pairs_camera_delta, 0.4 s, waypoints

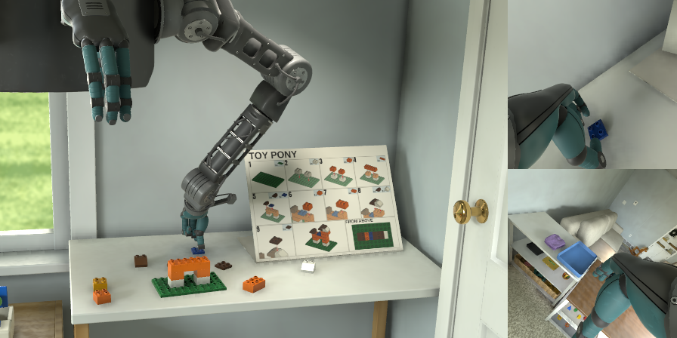R -184 -83 970, -3 96 26, 41 25 -88, 96, tips 15 -12 123, 21 106 124, 4 106 125, -13 107 122. L -149 205 2040, -3 97 25, 25 25 -93, 27, tips 16 -18 107, 16 -76 108, 6 -43 74, -10 -40 66. Base. Camera 1535, 3 -96 -26

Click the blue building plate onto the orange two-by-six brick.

R: position x=+0 y=+0 z=+0 | L: position x=-1 y=+22 z=+6 rotation rx=+0.0 ry=+0.4 rz=+0.1 grip=+1 thumb thumb_x=+0 thumb_y=+0 thumb_z=+0 index index_x=+0 index_y=+0 index_z=+0 middle middle_x=+0 middle_y=+0 middle_z=+0 ring ring_x=+0 ring_y=+0 ring_z=+0 | base forward=+0 left=+0 turn_left=+0.0
